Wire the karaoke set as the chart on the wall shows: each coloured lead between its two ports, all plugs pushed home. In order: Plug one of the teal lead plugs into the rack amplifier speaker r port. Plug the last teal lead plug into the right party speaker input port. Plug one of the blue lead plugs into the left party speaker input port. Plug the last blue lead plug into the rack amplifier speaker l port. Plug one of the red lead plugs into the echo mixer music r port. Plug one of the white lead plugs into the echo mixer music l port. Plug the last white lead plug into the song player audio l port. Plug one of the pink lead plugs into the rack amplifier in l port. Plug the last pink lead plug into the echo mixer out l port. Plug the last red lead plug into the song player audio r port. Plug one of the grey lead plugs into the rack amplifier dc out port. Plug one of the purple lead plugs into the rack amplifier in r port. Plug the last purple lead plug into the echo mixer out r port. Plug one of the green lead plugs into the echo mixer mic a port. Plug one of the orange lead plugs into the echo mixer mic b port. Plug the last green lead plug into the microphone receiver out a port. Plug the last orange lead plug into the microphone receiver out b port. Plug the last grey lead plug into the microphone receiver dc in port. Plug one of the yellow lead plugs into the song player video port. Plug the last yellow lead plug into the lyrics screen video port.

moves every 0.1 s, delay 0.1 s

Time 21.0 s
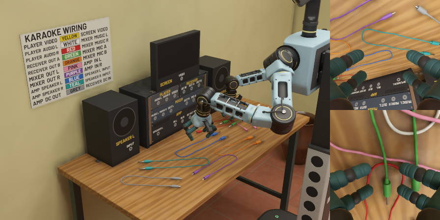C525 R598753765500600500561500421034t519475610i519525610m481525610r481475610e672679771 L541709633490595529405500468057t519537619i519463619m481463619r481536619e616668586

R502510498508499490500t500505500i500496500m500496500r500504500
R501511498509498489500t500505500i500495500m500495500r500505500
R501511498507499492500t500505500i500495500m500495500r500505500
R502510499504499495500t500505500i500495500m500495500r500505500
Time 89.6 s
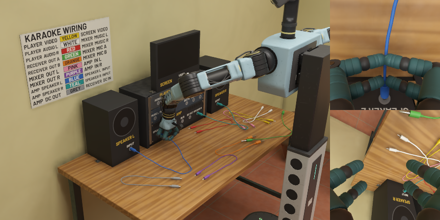C525 R677709809470595506480500402058t519463619i519537619m481537619r481464620e738623754 L507748691495600505432500427000t519505607i519494607m481492607r481508607e532649631

L490499508
L490500508
L491499508
L493499506
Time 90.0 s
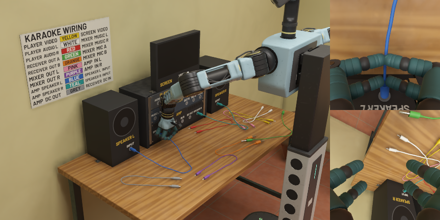C525 R677709809470595506480500402058t519463619i519537619m481537619r481464620e738623754 L505748693495600505432500427000t519505607i519494607m481492608r481508607e532650633

hold
L495499504
L497499502
L499499501
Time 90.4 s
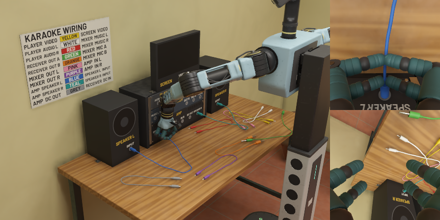C525 R677709809470595507480500402058t519463619i519537619m481537619r481464620e738623754 L505748693495600505432500427000t519505607i519494607m481492608r481508608e532650633

L500499499
L501499499
hold
hold
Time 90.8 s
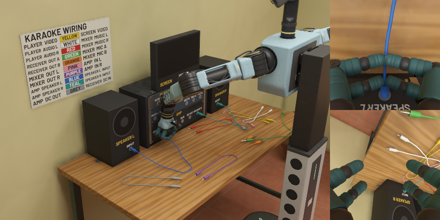C525 R677709810470595506480500402058t519463619i519537619m481537619r481464620e738623754 L505748693495600505432500427000t519505607i519494607m481492608r481508608e532649632

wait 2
L500499500t500498497i500505495m500507494r500493494
Lt500510501i500492500m500494499r500506499
L500498499t500516502i500483502m500485502r500515502
L504492496t500516503i500481503m500484502r500516502
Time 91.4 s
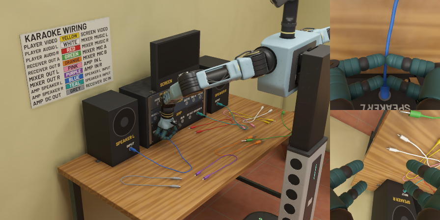C525 R677709810470595506480500402058t519463619i519537619m481537619r481464620e739623754 L505747693495600505432500427009t519513608i519488607m481487607r481513607e532649632

L511485493500499500500t500512501i500487502m500487502r500513502
L528476497500492499500t500506500m500494500r500506500
L546472507499483499500t500502500m500498500r500502500
L560480527499470498500
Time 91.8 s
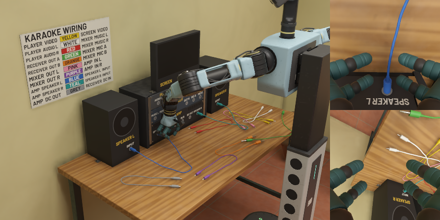C525 R677709809470595506480500402058t519463619i519537619m481537619r481464620e739623754 L513741693495600504438500422033t519525609i519475609m481475609r481525609e532646627

L568493545499460498500e498508536
L570503559499454497500e501517555
L570507565499452497500e506521565
L569506566500451497500e513524567
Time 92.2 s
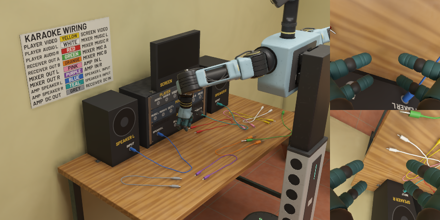C525 R677709810470595506480500402058t519463619i519537619m481537619r481464620e739623754 L532740707496600501474500403033t519524609i519475609m481475609r481525609e531648636

L568506566501451497500e520524566
L562515560501453497500e527527561
L552525551502459497500e532529554
L535530534502471498500
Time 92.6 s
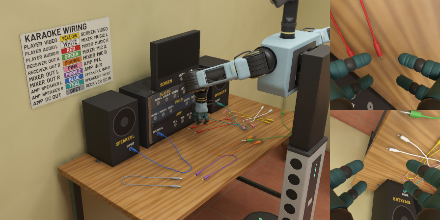C525 R677710810470595506480500402058t519463619i519537619m481537619r481464620e739623754 L555745730499600499534499406033t519524609i519475609m481475609r481525609e540659663

L519529517502484499500
L507520505
L501511500501498500500
hold
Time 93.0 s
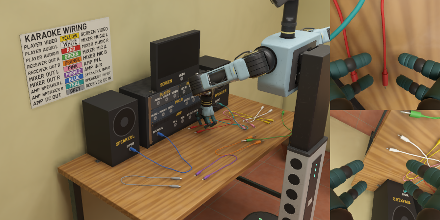C525 R677710810470595506480500402058t519463619i519537619m481537619r481464620e739623754 L560752735500600500547499412033t519524609i519475609m481475609r481525609e545664668

hold
hold
hold
L499504498501499500500t500495500i500505500m500505500r500495500
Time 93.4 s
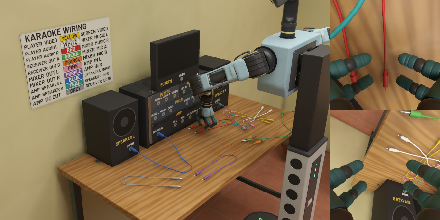C525 R677710810470595506480500402058t519463619i519537619m481537619r481464620e739623754 L560753735500600500547500412033t519524609i519475609m481475609r481525609e545664668

L498508497
L496513496501498499500t500495500m500505500r500495500
L496515497t500495500i500505500m500505500r500495500
L497514498t500495500i500505500m500505500r500495500
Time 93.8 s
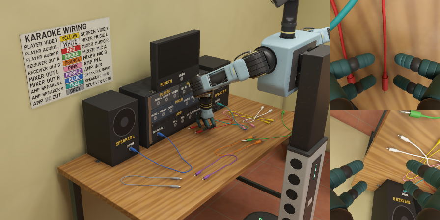C525 R677710810470595506480500402058t519463619i519537619m481537619r481464619e739623754 L559756734501600500548500412023t519519609i519480609m481480609r481520609e546665668

L499512498501499500500t500495500i500505500m500505500r500495500
L500509499t500495500i500505500m500505500r500495500
L500506499t500495500i500505500m500505500r500495500
Lt500495500i500505500m500505501r500496501
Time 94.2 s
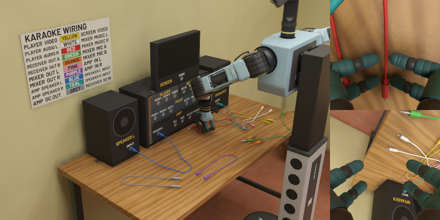C525 R677709810470595506480500402058t519463619i519537619m481537619r481464620e739623754 L559759734501600501549500413011t519513609i519485609m481486608r481514608e547667668

Lt500495500i500505500m500504501r500496501
Lt500496500i500505500m500504501r500496501
Lt500496500m500504501r500496501
Lt500496501i500504501m500499502r500502502
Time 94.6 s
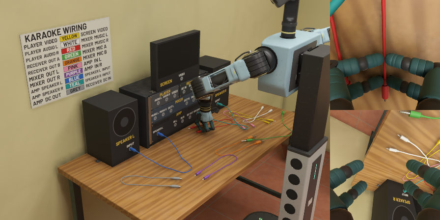C525 R677710810470595506480500402058t519463619i519537619m481537619r481464620e738623755 L559759735501600501549501413000t519507609i519491609m481491608r481509608e547667668

Lt500496500i500504500m500498501r500502501
Lt500497500i500505500
Lt500496497i500507495m500507496r500493496
Lt500492493i500514489m500514490r500486490
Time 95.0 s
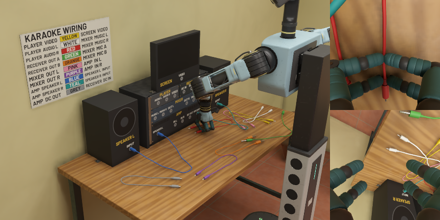C525 R677710809470595506480500402058t519463619i519537619m481537619r481464620e738623754 L559759735501600502549501413000t519505609i519491609m481490608r481510608e547667668

Lt500488489i500518483m500518484r500482484
L500499497m500517485r500483486
L500494497m500516486
L499489497t500490491i500516486m500514488r500487490
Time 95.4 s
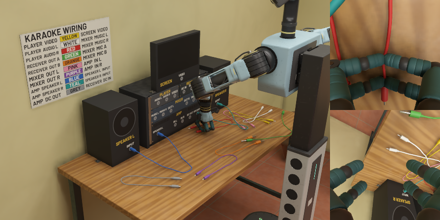C525 R677710810470595506480500402058t519463619i519537619m481537619r481464620e739623754 L559759734501600501549501413000t519505608i519493608m481493607r481506606e547667667

L500483497t500491492i500515488m500514489r500488491
L502473495500502500500t500493494i500511491m500511492r500492494
L504464492500506500500t500495497i500508495m500507495r500495497e484481492
L506456486499520500500t500494496i500510493m500509493r500493495
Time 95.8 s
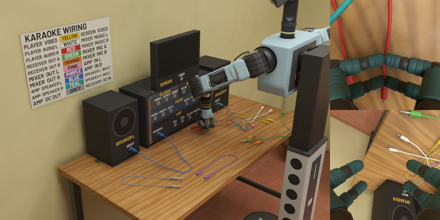C525 R677710810470595506480500402058t519463619i519537619m481537619r481464620e739623754 L559751733501600502547501412000t519505608i519493608m481493607r481506607e543664665

L508452480499536500500t500492494i500512491m500511492r500490492
L510451474499549500500t500491492i500514488m500512490r500488490
L511452469499556500500t500490491i500515486m500514488r500487488
L511453466499558500500t500489490i500517485m500515486r500485486e482469477
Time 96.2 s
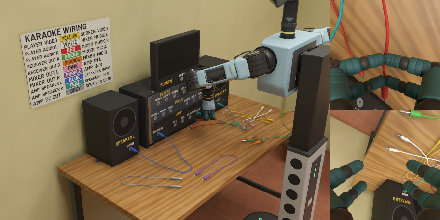C525 R677710810470595506480500402058t519463619i519537619m481537619r481464620e739623754 L562738727501600501510501401000t519505608i519493608m481493608r481506607e538657660

L511455463499559500500t500488490i500517484m500516486e484468476
L511457461499559500500m500516485e486468474
L511459460498560500500
L510460460498560501500
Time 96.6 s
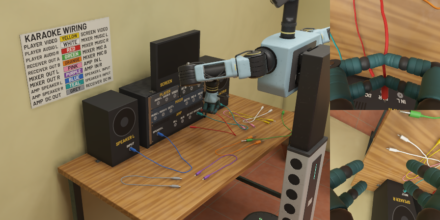C525 R677710810470595506480500402058t519463619i519537619m481537619r481464620e739623754 L566721714501600501439501420000t519505609i519493608m481493608r481506607e531644649

L509461460498560501500
L508460462499560500500
L507458466498560500500
L505456470499560500500e499474475
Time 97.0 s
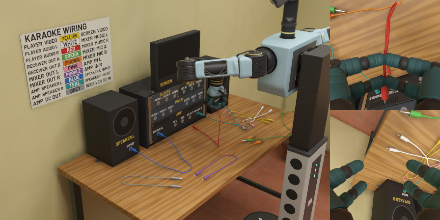C525 R677710810470595506480500402058t519463619i519537619m481537619r481464620e739623754 L568710704500600500405500468000t519505609i519493608m481494607r481506607e529638642

L503454474498559501500e500473476
L501452480499559500500e502474479
L500451484499560500500t500488489
L499450490503560497500
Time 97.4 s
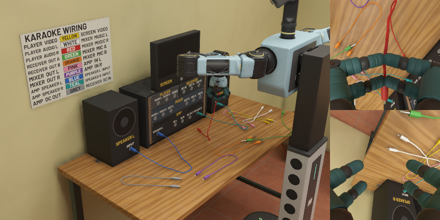C525 R677709810470595506480500402058t519463619i519537619m481537619r481464620e739623754 L569694696499600500406499534000t519505609i519493608m481494607r481506607e529629633

L499450494507558493500
L499450497510548489500
L499449499511535486500
L500449500511521484500
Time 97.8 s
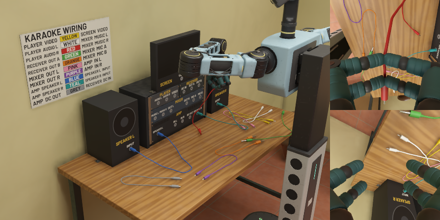C525 R677710810470595506480500402058t519463619i519537619m481537619r481464620e739623754 L569678695509599506443500582000t519505609i519493608m481494607r481506607e531625624

L501449501510510483500
L502449500510504482500e509493479
L503448500510502482500
L503447500510501481500
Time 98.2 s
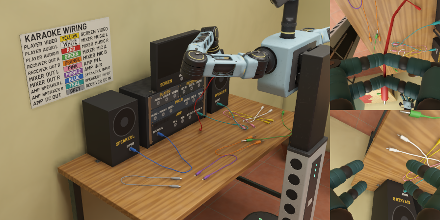C525 R677710810470595506480500402058t519463619i519537619m481537619r481464619e738623754 L570661695528595515453500588000t519505609i519493608m481494607r481506607e533623616

L503447500510500481500
L503448500509500481500
L503448500509500482500
L503449500508500485500
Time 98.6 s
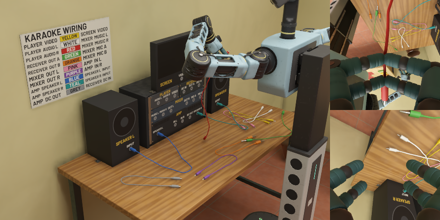C525 R677709810470595506480500402058t519463619i519537619m481537619r481464620e739623754 L571644696547585525454500589000t519505609i519493608m481494607r481506607e535622611

L502452500506500489500
L502460499r500484485
L501471499e499491505
L501483499
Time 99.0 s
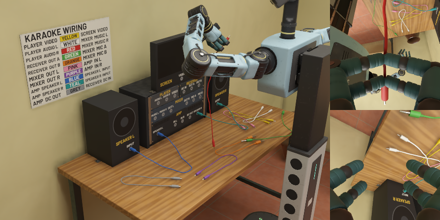C525 R677709810470595506480500402058t519463619i519537619m481537619r481464620e739623754 L572628696556577530453500588000t519505609i519493608m481494607r481506607e535620612

Lt500490492i500514488m500513490r500487490
Lt500493494i500511492m500509493r500491493
Lt500494496i500509494m500507495r500493495
hold
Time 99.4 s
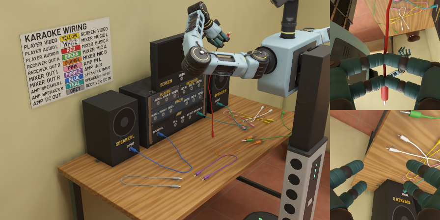C525 R677709810470595506480500402058t519463619i519537619m481537619r481464620e738623754 L572626696556577530454500589000t519505609i519493609m481494608r481506608e535619612

hold
hold
hold
hold
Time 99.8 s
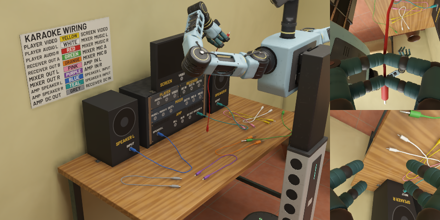C525 R677709810470595506480500402058t519463619i519537619m481537619r481464620e738623754 L572626696557577530454500589000t519505609i519493609m481493608r481506608e535619612

L520502495500501499500
L539504491
L554505488
L555506487t500492494i500511491m500509493r500491493
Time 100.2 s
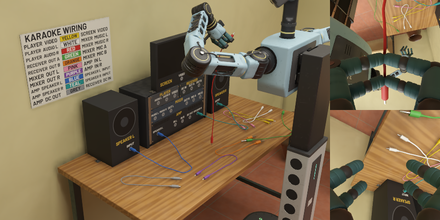C525 R677709810470595506480500402058t519463619i519537619m481537619r481464620e739623754 L581627695557577529454500589000t519505609i519493609m481493608r481506608e536618611

L536510489t500491493i500513489m500511491r500489491
L511515493t500490491i500515487m500513489r500487489
L485526496499500502500t500489490i500516485m500514487r500486487e505507489
L468536498497500506500t500490491i500515486m500514488r500487488
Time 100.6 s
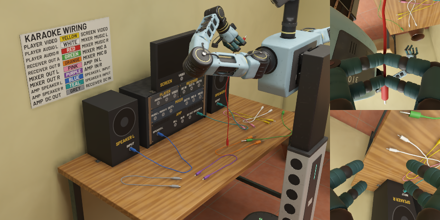C525 R677710810470595506480500402058t519463619i519537619m481537619r481464620e738623754 L588632692557577529454500589000t519505609i519493609m481494608r481506608e537620609

L458545498494500511500t500491493i500513490m500511491r500489491
L454549498493500515500t500490492i500514488m500513489r500487489
L452551498492500517500t500489490i500516485m500514487r500486487
L451552498491498517500t500488489i500517483m500516485r500484485
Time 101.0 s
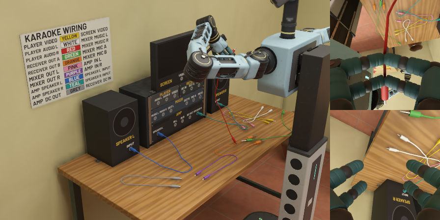C525 R677709809470595506480500402058t519463619i519537619m481537619r481464620e739623754 L575645692548584525454500589000t519505609i519493609m481494608r481506608e537622607

L451552497490491517500i500518483
L451553496489482517500
L453552494488468517500
L455552493487456516500
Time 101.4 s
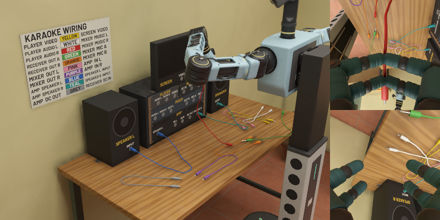C525 R677709810470595506480500402058t519463619i519537619m481537619r481464620e739623754 L557665692527594518440502580000t519504609i519493609m481494608r481506608e537627606

L457551492485449514500e500505500
L458551493484445512500
L459551496486444508500
L460553498489443505500
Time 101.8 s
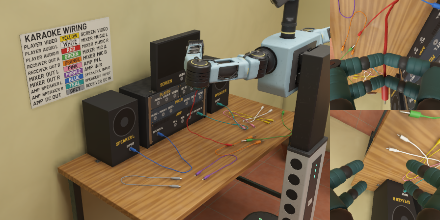C525 R677709809470595506480500402058t519463619i519537619m481537619r481464620e738623754 L544681690508599512408503540000t519504609i519493609m481494608r481506608e537628607

L461554499493443503500t500488489
L462555501496443502500
L463556504498444501500e493513517
L465557507500445501500m500517484e492512522
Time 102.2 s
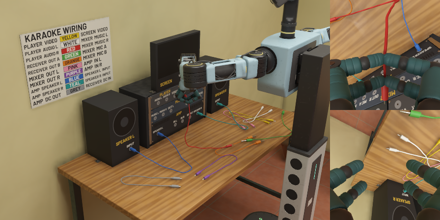C525 R677709810470595506480500402058t519463619i519537619m481537619r481464620e738623754 L531699690501600505403502477000t519504609i519493609m481494608r481506608e535632611

L468557511500452502500e492515525
L472554514500462502500e492516529
L479545513501476501500
L485532510501487501500
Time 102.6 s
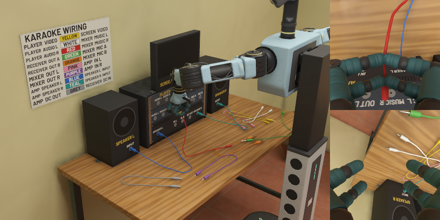C525 R677709810470595506480500402058t519463619i519537619m481537619r481464620e739623754 L520717694498600503427500432000t519504609i519493609m481494608r481506608e532637619

L492518506
hold
Lr500484484
Lt500490491i500515487m500513488r500487488
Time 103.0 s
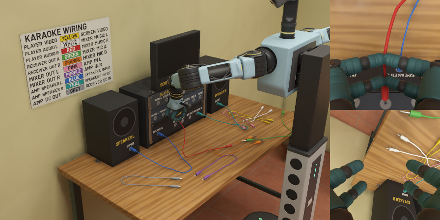C525 R677709809470595506480500402058t519463619i519537619m481537619r481464619e739623754 L517723696497600503432501426000t519504609i519493609m481494608r481506608e531640624

Lt500493494i500511491m500510492r500491492
Lt500494495i500509493m500508494r500493494
L500500500
L498502501
L497503501500501501500
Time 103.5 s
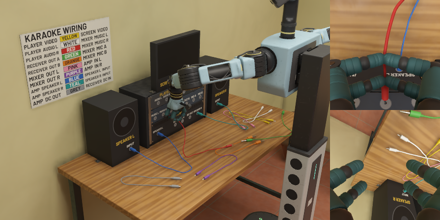C525 R677709810470595506480500402058t519463619i519537619m481537619r481464619e739623754 L517724696497600504432501426000t519504609i519493609m481494608r481507608e531640625

L496504502
L496504502
L496504502
L495502503
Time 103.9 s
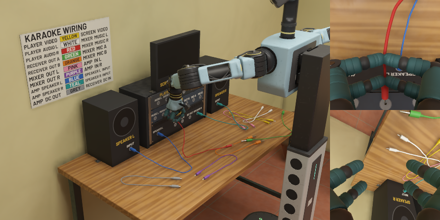C525 R677709810470595506480500402058t519463619i519537619m481537619r481464620e739623754 L516725697496600504432500427000t519504609i519493609m481494608r481507608e531640626

L495499503
L497496502501500501500
L498494501
L498493501t500493495i500510492m500509493r500491493
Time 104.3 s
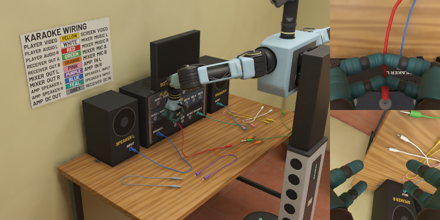C525 R677709810470595506480500402058t519463619i519537619m481537619r481464620e739623754 L515725698496600504432500427000t519504609i519493609m481494608r481507608e531641627

L497492502t500491493i500513489m500511490r500489490
L496494503500500500500t500490492i500515488m500513489r500487489
L494496505t500489491i500516486m500515487r500485487
L493497506t500488490i500517484m500516485r500484485
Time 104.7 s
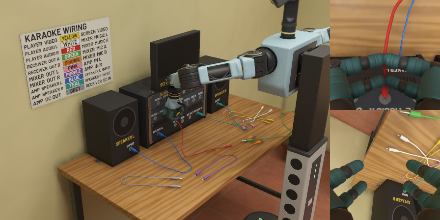C525 R677709809470595506480500402058t519463619i519537619m481537619r481464620e739623754 L514723698496600504432500427000t519504609i519493609m481494609r481507608e531640627

L493498506t500488489i500518483m500517484r500483484
L492498507
L491499509
L489499510m500517483
